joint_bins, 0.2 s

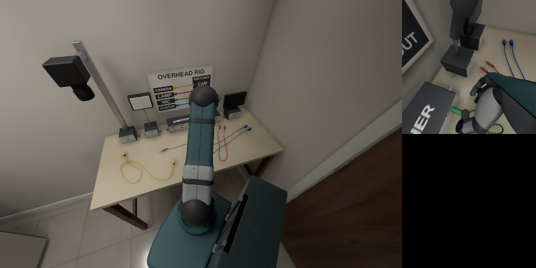R joints 64 43 92 21 85, 375 -562 947, 66 1 -75, -58 -62 -52, 23, tips 16 21 106, 16 73 107, 7 44 73. Torso joints 677. Base. Head -59 47. Camera -18 104 1629, 36 -59 -73, -86 -52 0

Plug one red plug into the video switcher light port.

136 117 141 116 117 59 128 128 128 128 127 128 128 128 128 128 128 128 128 128 128
